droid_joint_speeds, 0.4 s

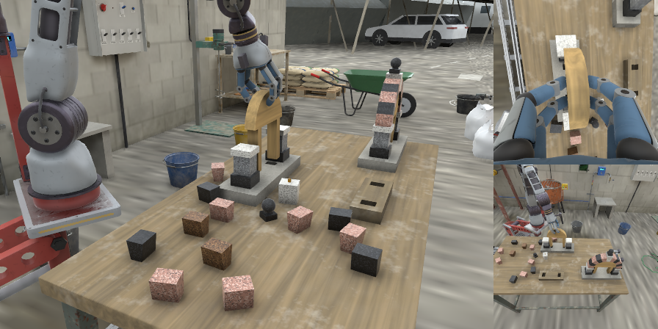R joints 30 6 111 14 46 24, 773 -217 231, 35 0 -94, 44 -88 16, 23, tips 18 -18 146, 18 21 146, -18 21 146, -18 -19 146. Torso joints 346. Base. Camera 174 -1028 423, 52 78 -35, 83 -56 0

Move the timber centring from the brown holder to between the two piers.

[0.01, 0.03, 0.02, 0.05, -0.01, -0.06, 0.93, 0.000, 0.000, 0.000, 0.000, 0.000, 0.000, 0.000, 0.000, 0.000, 0.000, 0.000, 0.000, 0.000, 0.000, 0.000, 0.000]
